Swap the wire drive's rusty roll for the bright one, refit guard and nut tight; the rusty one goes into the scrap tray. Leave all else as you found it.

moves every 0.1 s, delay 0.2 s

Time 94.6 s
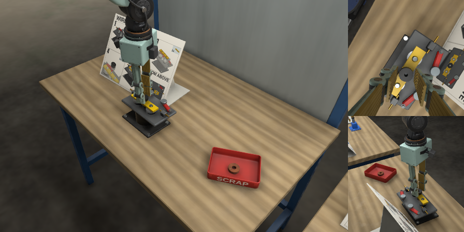C542 R472667466500600500522500597040e396508416

R501500500500461500500
R500500500500460500500
R500500500500460500500
R500500500500461499500
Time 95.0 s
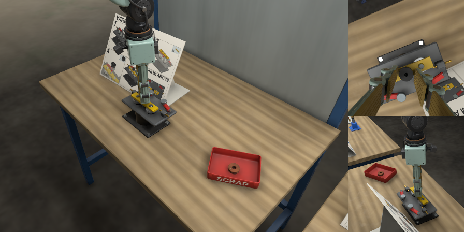C542 R472667466499600500462500592040e396508416

R500500500500461500500
R499500500500461500500
R500500500500460500500
R500499500500460500500
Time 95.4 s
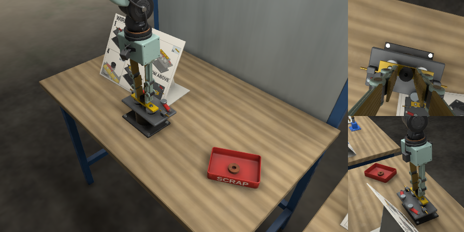C542 R472668466500600500412500547040e396508416

R500500500500461500500
R500500500500461500500
R500500500500461500500
R500500500500460500500
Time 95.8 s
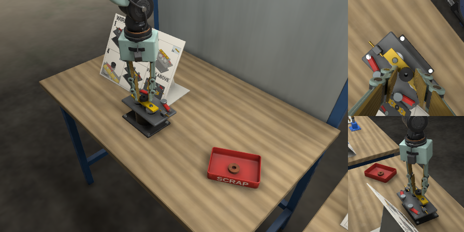C542 R472667466500600500400500495040e396508416

R500500500501460500500
R500500500501461500500
R500500500500461500500
R500500500500460500500
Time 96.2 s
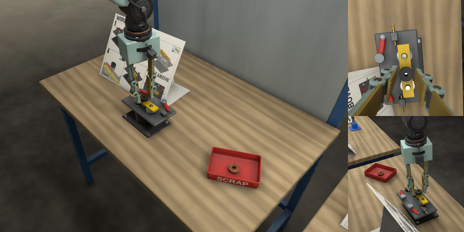C542 R472667466500600501421500438040e396508416

R500500500500460500500
R500500500500461500500
R500500500500461500500
R500500500500471500500
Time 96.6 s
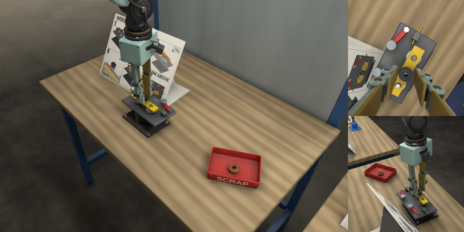C542 R472667466500600500478500402040e396508416

R500500500500487500500
hold
R500500500500501500460
hold
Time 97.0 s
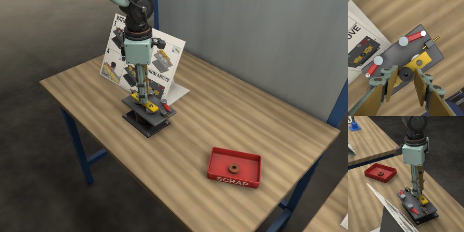C542 R472667466500600500498500400040e396508416

hold
hold
hold
hold
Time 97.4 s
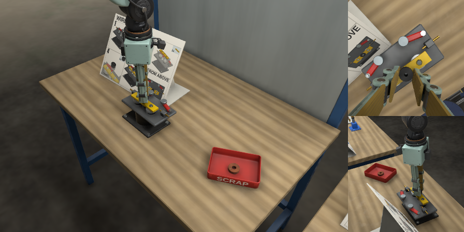C542 R472667466500600500497500400031e396508416

R500500500500517500500
R500500500500534500500
R500500500500539500500
R500500500500540500500
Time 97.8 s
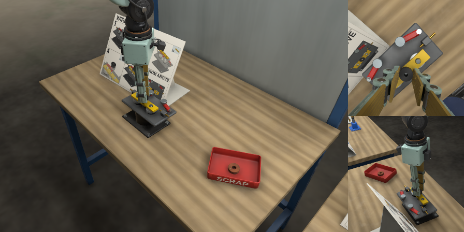C542 R472667466500600500465500407031e396508416

R500500500500540500500
R500500500500539500500
R500500500500539500500
R500500500500540500500
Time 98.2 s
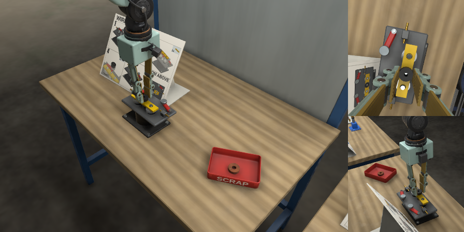C542 R472667466500600500422500438031e396508416

R500500500500540500500
R500500500500539500500
R500500500500540500500
R500500500500540500500
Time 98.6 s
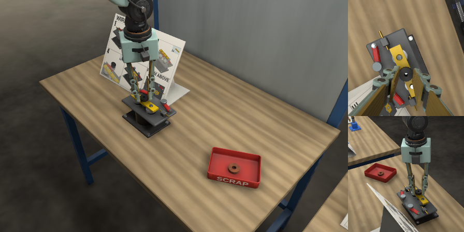C542 R472667466500600500400500502031e396508416

R500500500500540501500
R500500500500539501500
R500500500500539500500
R500500500500540500500
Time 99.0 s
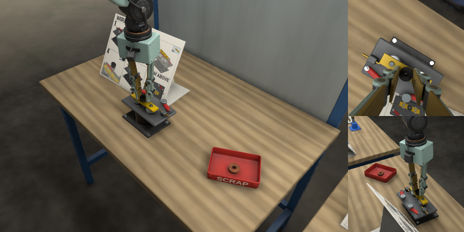C542 R472667466500600500415500553031e396508416

R500500500500540501500
R500500500500540500500
R500500500500539500500
R500500500500540500500
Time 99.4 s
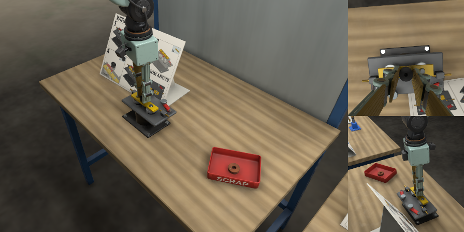C542 R472667466500600500462500592031e396508416

R500500500500540500500
R500500500500539500500
R500500500500539500500
R500500500500540500500
